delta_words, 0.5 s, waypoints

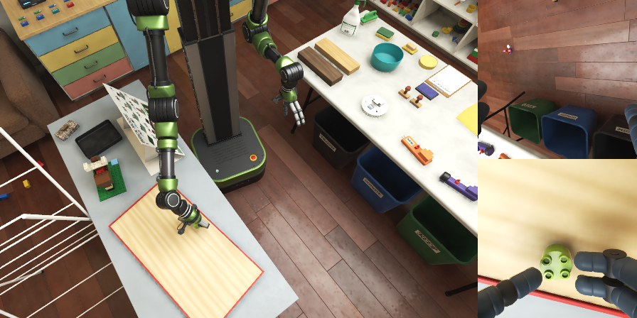R -234 1291 376, 2 100 -1, -93 2 37, 26, tips 0 -21 128, 12 22 130, -12 22 130. L 211 1154 838, 23 84 -50, -35 55 76, 126, tips 0 75 145, 12 -74 147, -12 -73 147. Base. Camera 2107, -3 88 47, 100 3 0

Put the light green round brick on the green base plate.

R down 7 away 1 tipaway 0 open 1t500498502i500499500m500499500 L right 0 tipaway 0 B500500500
